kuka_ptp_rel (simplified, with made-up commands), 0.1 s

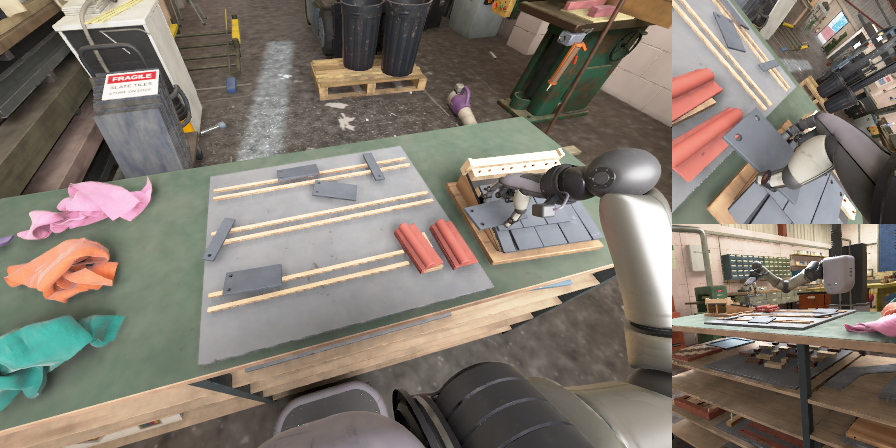R joints 147 115 61 111 -99 -84 -2, 379 -435 939, -1 4 -100, 100 4 0, 37, tips 12 5 105, 13 70 105, 5 38 53, -9 37 47. Torso joints 687. Base. Head -14 53. Camera 122 -21 1352, 59 -15 -80, -25 -97 0

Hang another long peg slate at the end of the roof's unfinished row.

PTP_REL {A1 -0.25, A2 -0.65, A3 0.23, A4 -1.72, A5 -1.53, A6 0.37, A7 1.98}
GRIP(21.2)
